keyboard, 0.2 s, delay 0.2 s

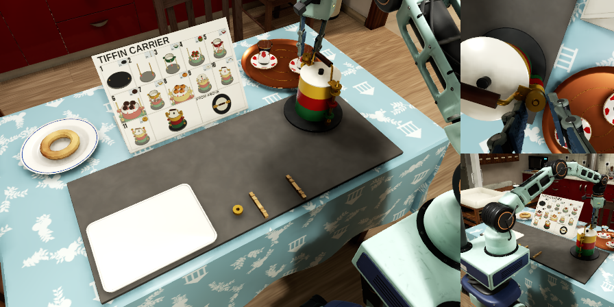R 225 625 942, 0 100 1, -88 0 47, 31. Base. Camera 829, -2 76 65, 100 2 0

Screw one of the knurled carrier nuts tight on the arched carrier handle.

> a3 s1 q25 z9
